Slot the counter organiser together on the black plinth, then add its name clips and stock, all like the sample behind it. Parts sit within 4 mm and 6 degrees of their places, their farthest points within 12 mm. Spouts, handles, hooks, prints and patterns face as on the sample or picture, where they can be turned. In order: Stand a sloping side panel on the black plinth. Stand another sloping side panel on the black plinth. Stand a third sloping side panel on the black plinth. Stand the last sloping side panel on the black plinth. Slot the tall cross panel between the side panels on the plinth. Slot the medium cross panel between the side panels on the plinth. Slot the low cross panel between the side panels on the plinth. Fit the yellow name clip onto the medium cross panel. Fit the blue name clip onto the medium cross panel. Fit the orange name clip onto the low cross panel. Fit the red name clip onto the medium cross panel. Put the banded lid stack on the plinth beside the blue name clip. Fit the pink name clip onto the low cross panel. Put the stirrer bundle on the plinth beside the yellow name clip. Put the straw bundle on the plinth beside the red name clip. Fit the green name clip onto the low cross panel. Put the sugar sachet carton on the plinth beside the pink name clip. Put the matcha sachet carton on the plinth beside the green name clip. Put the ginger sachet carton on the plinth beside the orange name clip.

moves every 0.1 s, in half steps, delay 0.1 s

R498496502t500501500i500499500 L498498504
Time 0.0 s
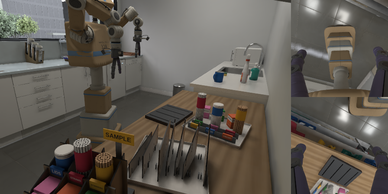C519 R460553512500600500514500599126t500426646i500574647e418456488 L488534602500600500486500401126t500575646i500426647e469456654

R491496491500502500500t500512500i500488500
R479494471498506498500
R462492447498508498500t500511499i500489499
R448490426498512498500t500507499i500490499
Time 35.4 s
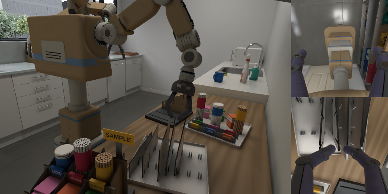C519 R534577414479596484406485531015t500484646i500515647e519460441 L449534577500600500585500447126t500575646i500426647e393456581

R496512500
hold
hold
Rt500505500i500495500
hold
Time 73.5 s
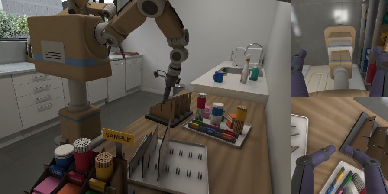C519 R527574456481596521509480598014t500485646i500515647e505468418 L448534577500600500585500447126t500575646i500426647e393456580

R490496396502430482500
R490496396500430484500
R490494394498430484500
R490494398498430486500
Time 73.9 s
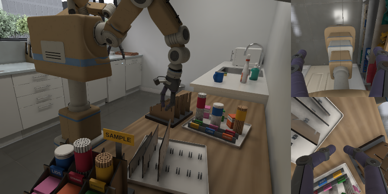C519 R525574433485598514457481588014t500485646i500515647e498461418 L448534577500600500585500447126t500575646i500426647e393456580

R489496400499430488500
R491496400497430488500
R491494402497434490500
R491494420497446492500
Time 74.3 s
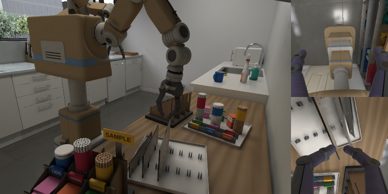C519 R524574411489599507417487554014t500485646i500515647e496459418 L449534577500600500585500447126t500575646i500426647e393456581

R492496447497462494500
R495496473496480498500
hold
R498498500
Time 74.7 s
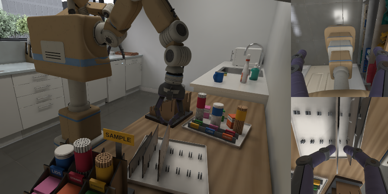C519 R523573398492600502404492527014t500485646i500515647e496459418 L448534577500600500585500447126t500575646i500426647e393456581

hold
R496500500
R496516500
R496534500502502498500
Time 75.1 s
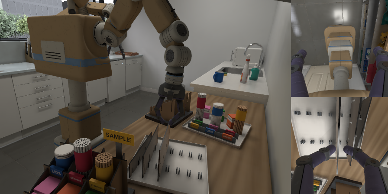C519 R523573398492600502404492527014t500485646i500515647e496459418 L449534577500600500585500447126t500575646i500426647e393456581

R498540500
R498540500
R496532500
R496524502
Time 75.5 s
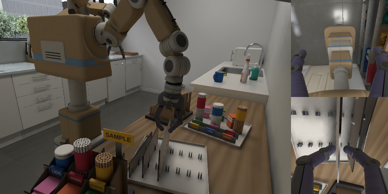C519 R523582398492600503404492528014t500485646i500515647e499465416 L449534577500600500585500447126t500575646i500426647e393456580

R496512502
R496502500
hold
Rt500505500i500495500
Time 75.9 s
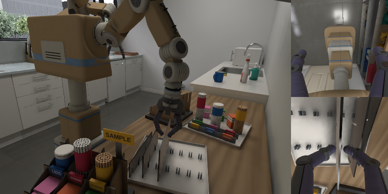C519 R523586398492600503404492528014t500485646i500515647e500468415 L448534577500600500585500447126t500575646i500426647e393456581

hold
Ri500495500
Rt500505500i500495500
Rt500505500i500495500
